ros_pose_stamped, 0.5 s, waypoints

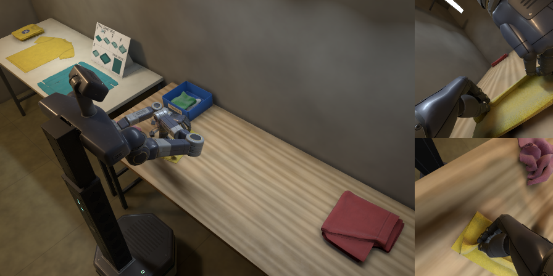R 396 -42 835, 14 -61 -78, -17 76 -62, 0, tips 12 39 125, 21 50 125, 3 51 126, -12 47 122, -27 49 110. L 560 -4 835, 14 -60 -79, -18 77 -62, 0, tips 14 -40 126, 22 -55 127, 3 -51 126, -13 -47 122, -28 -49 109. Base. Camera -460 -1228 2305, 50 52 -69, 68 -73 -6
right_pose: {position: {x: 0.3956, y: -0.0418, z: 0.8349}, orientation: {x: -0.106, y: 0.938, z: -0.327, w: 0.039}}
right_gripper: {position: 0.0000}
right_thumb: {thumb_x: 0.0123, thumb_y: 0.0385, thumb_z: 0.1253}
right_index: {index_x: 0.0215, index_y: 0.0497, index_z: 0.1255}
right_middle: {middle_x: 0.0025, middle_y: 0.0509, middle_z: 0.1256}
right_ring: {ring_x: -0.0122, ring_y: 0.0472, ring_z: 0.1219}
right_little: {little_x: -0.0271, little_y: 0.0489, little_z: 0.1096}
left_pose: {position: {x: 0.5597, y: -0.0040, z: 0.8345}, orientation: {x: -0.108, y: 0.939, z: -0.325, w: 0.038}}
left_gripper: {position: 0.0000}
left_thumb: {thumb_x: 0.0142, thumb_y: -0.0397, thumb_z: 0.1259}
left_index: {index_x: 0.0221, index_y: -0.0549, index_z: 0.1269}
left_middle: {middle_x: 0.0032, middle_y: -0.0514, middle_z: 0.1257}
left_ring: {ring_x: -0.0126, ring_y: -0.0473, ring_z: 0.1219}
left_little: {little_x: -0.0277, little_y: -0.0490, little_z: 0.1094}
base: {forward: 0.0000, left: 0.0000, turn_left: 0.000}

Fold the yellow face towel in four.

right_pose: {position: {x: 0.3940, y: -0.0374, z: 0.8411}, orientation: {x: -0.106, y: 0.938, z: -0.327, w: 0.039}}
right_thumb: {thumb_x: 0.0189, thumb_y: 0.0741, thumb_z: 0.1086}
right_index: {index_x: 0.0189, index_y: 0.0310, index_z: 0.1172}
right_middle: {middle_x: 0.0045, middle_y: 0.0410, middle_z: 0.1206}
right_ring: {ring_x: -0.0121, ring_y: 0.0470, ring_z: 0.1217}
left_pose: {position: {x: 0.5584, y: 0.0006, z: 0.8417}, orientation: {x: -0.108, y: 0.939, z: -0.325, w: 0.038}}
left_gripper: {position: 0.0006}
left_thumb: {thumb_x: 0.0195, thumb_y: -0.0762, thumb_z: 0.1084}
left_index: {index_x: 0.0188, index_y: -0.0322, index_z: 0.1172}
left_middle: {middle_x: 0.0046, middle_y: -0.0415, middle_z: 0.1205}
left_ring: {ring_x: -0.0126, ring_y: -0.0479, ring_z: 0.1219}
left_little: {little_x: -0.0277, little_y: -0.0489, little_z: 0.1094}
base: {forward: 0.0007, left: 0.0005, turn_left: 0.000}
